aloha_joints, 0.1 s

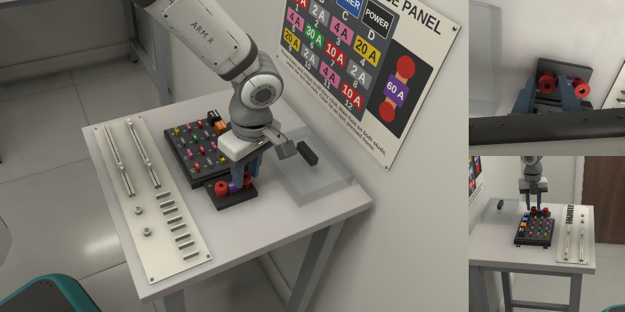R joints 30 41 99 0 40 63, 543 -284 43, 0 0 -100, -100 6 0, 31. Torso joints 485. Camera 153 -598 626, 51 46 -73, 70 -71 5
[0.532, 0.724, 1.722, 0.002, 0.694, 1.093, 0.28, 0.485]

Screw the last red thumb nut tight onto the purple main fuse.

[0.532, 0.724, 1.722, 0.003, 0.695, 0.548, 0.28, 0.485]
